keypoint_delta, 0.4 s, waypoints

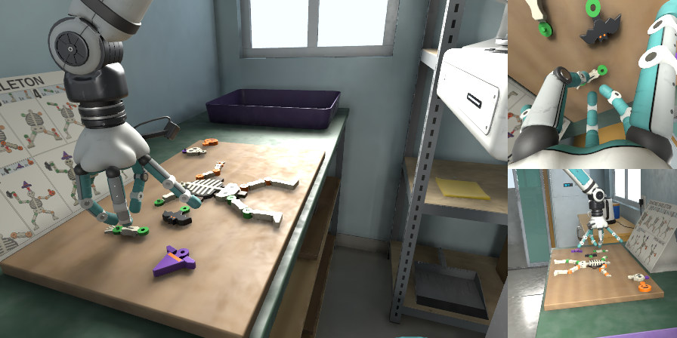R -218 259 442, 0 100 0, -27 0 -96, 25, tips 0 -21 147, 109 -35 133, 12 16 146, -12 16 146, -113 -36 129. Base. Camera 325, -1 39 92, 100 4 0

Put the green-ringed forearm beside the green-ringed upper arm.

R497524500499500496501500506t500504498i504498496m499498499r502497499l501500501 B500500500
